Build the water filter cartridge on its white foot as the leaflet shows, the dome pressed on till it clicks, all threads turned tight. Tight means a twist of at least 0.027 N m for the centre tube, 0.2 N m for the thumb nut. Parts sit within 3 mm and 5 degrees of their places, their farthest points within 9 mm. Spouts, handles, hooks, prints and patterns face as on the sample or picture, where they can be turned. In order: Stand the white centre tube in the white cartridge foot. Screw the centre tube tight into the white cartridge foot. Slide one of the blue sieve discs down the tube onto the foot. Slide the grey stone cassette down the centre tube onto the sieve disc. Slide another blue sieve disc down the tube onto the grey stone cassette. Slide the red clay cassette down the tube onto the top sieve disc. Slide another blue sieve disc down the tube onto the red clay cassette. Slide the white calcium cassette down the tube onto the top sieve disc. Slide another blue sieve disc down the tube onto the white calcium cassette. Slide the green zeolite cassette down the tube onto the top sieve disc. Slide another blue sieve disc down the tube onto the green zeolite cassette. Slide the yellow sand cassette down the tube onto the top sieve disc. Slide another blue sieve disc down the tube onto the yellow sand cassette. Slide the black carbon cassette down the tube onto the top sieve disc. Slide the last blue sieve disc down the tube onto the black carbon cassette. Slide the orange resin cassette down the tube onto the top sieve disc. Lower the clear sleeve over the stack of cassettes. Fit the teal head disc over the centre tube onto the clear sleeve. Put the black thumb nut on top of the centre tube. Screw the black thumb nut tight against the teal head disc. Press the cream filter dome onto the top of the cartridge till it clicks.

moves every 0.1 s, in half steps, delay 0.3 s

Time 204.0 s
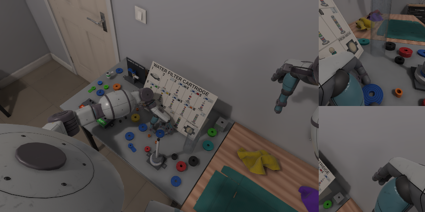C554 R604624362501600500531500595119t521486652i530630654m506630655e625648259 L509764395493585447401500512028t524475638i524408640m509446582e395705370

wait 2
L498502500
L498492498t500497499
L498474498
L501452496500498500500
L499426487500494500500t500498499i500502499e467476511
L497408477500490500500e454472512
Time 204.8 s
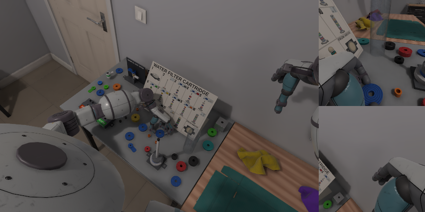C554 R604625362500600500531500595119t521486652i530630654m506630655e625648259 L509764394493585447401500512029t524475637i524409639m509445578e394705370

L496398471500486500500e445474508
L496396462500482500500e444476504
L495396456498480500500e444476502
L494394454498480498500e447472501
L494400452498480500500
